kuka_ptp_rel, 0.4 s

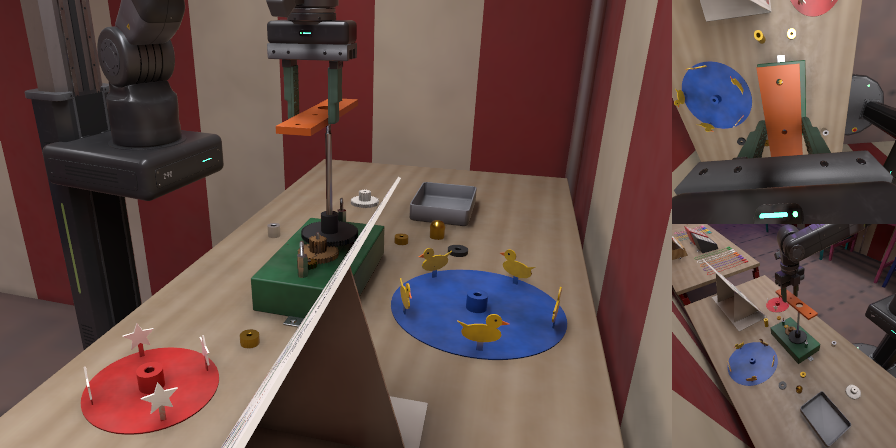R joints 16 42 67 0 70 -114, 594 -224 278, 0 0 -100, -99 -14 0, 48. Torso joints 497. Base. Camera 959 -911 426, -40 83 -38, 90 43 -1

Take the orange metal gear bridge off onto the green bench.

PTP_REL {A1 3.19, A2 -1.44, A3 3.36, A4 2.07, A5 -1.26, A6 -5.53}
GRIP(37.6)
